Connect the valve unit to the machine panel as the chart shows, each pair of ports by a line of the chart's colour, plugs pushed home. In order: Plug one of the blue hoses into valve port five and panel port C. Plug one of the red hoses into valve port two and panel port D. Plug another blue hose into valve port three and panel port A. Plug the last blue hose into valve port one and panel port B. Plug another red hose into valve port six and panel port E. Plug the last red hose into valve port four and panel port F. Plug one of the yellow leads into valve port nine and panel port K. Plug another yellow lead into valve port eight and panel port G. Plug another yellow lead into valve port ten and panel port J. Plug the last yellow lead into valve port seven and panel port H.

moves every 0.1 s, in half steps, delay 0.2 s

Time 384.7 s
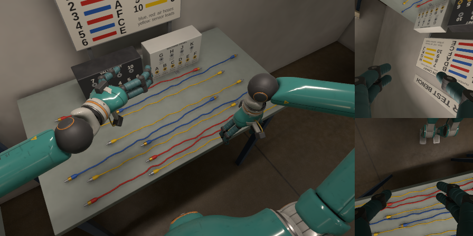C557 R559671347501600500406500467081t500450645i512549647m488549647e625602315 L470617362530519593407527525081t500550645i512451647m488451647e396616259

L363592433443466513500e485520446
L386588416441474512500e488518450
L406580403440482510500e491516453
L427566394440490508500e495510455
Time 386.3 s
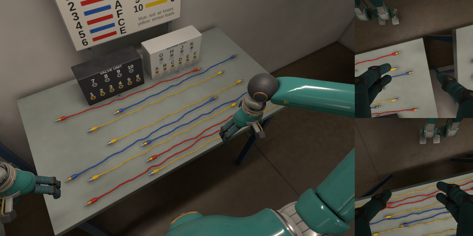C557 R559671347501600500406500467081t500450645i512549647m488549647e625602315 L413661292499600504403500476081t500550645i512451647m488451647e391626223

hold
hold
hold
R498500499
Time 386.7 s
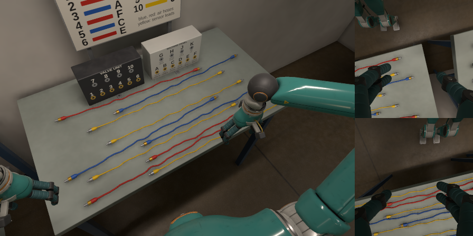C557 R559671347501600500406500467081t500450645i512549647m488549647e625602315 L413661289501600500403501477081t500550645i512451647m488451647e391626222

R497500497498498504500
R495502496495496507500
R492502492494492508500e507504499
R489502491495490511500e507502494
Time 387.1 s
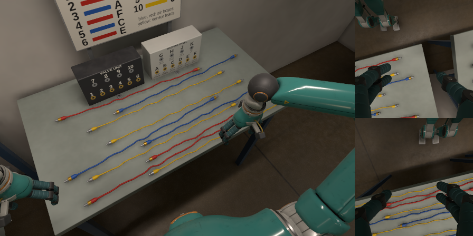C557 R558671346499600499406498466081t500450645i512549647m488549647e625603315 L413661289500600500403500477081t500550645i512451647m488451647e391626222

R485502489494488515500e511504494
R483502489492486520500e513508495
R482500486491486522500e516508494
R476498486491484527500e515510495
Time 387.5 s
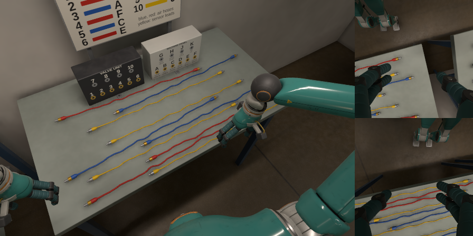C557 R555672344489599493410488459081t500450645i512549647m488549647e627604314 L413661289500600500403500477081t500550645i512451647m488451647e391627222

R471496486491482531500e518510494
R470494488494482534500e519514495
R467488491495482537500e520516493
R464484492498484540500e520518493
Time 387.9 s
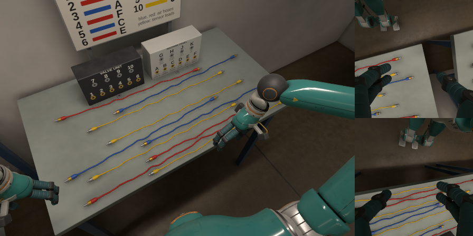C557 R549671341470594484421466449081t500450645i512549647m488549647e630605313 L413661290500600500403500477081t500550645i512451647m488451647e391626222

R462478497501486544500e522520494
R461472501504488547500e524520495
R462470508507490551500e523524497
R465466518511494552500e522526498
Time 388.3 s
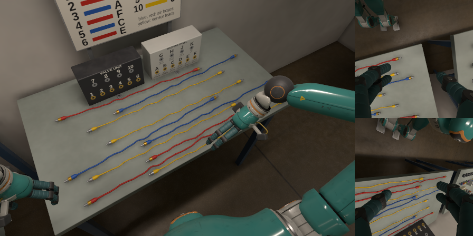C557 R540667339444580479442444441081t500450645i512549647m488549647e634609312 L413661289500600500403500477081t500550645i512451647m488451647e391627222

R468464526514498549500e522528500 L500500500
R472462532519502549500e522530500
R477466540519508547500e521534502
R482468549521514543500e517534505
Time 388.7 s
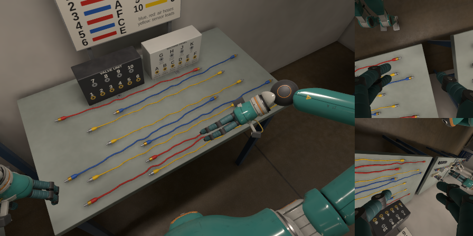C557 R532658343418555482469432433081t500450645i512549647m488549647e639614311 L413661289500600500403500477081t500550645i512451647m488451647e391626222

R488474556523518538500e517534507
R492482562525524534500e516534509
R498492566522528526500e513534510
R503500571518534518500
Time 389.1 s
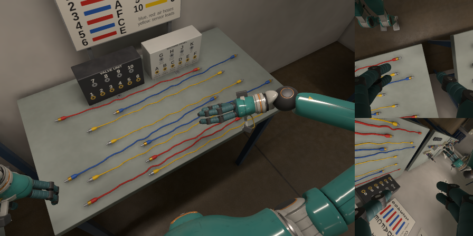C557 R527651355404528499482436425081t500450645i512549647m488549647e643621312 L413661290500600500403500477081t500550645i512451647m488451647e391626222

R504508573512538512500
R507514568505540504500
R510518560494540498500
R512516550486538492500
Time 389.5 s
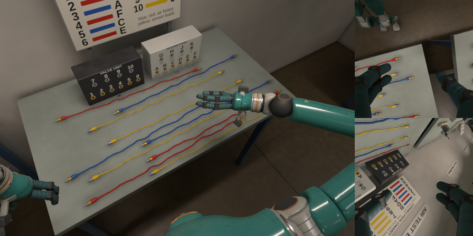C557 R528651371405514527470442424081t500450645i512549647m488549647e645629315 L413661289500600500403500477081t500550645i512451647m488451647e391626222

R517514542479538487500
R527514533474536479500
R538518522474534474500
R546518515475530472500
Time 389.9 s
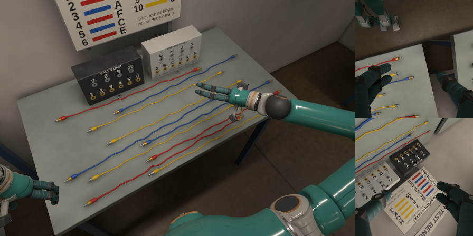C557 R531655382418526551446438444081t500450645i512549647m488549647e645632317 L413661290500600500403500477081t500550645i512451647m488451647e391626222

R555518508476526469500
R562520502479522463500
R568520493479516461500
R569520485477510460500
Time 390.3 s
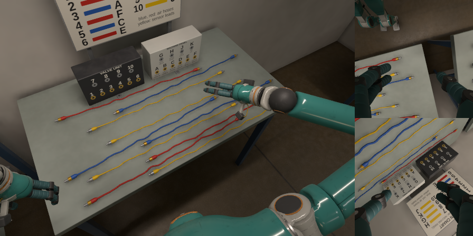C557 R543660385439553559422445468081t500450645i512549647m488549647e645630317 L413661290500600500403500477081t500550645i512451647m488451647e391626222

R570516477477504460500
R567514469477500460500
R563510463476496464500e503498497
R559506457476494469500e503500497
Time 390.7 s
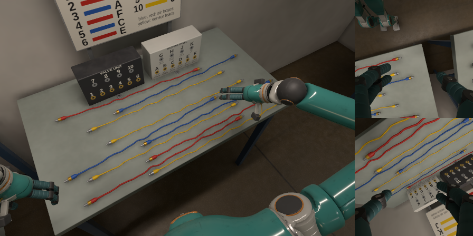C557 R560665380465579550406471481081t500450645i512549647m488549647e645626314 L413661289500600500403500477081t500550645i512451647m488451647e391626222

R559500451474490468500e504500495
R558498444472486469500e503500497
R549496449473486476500
R541494454476486479500
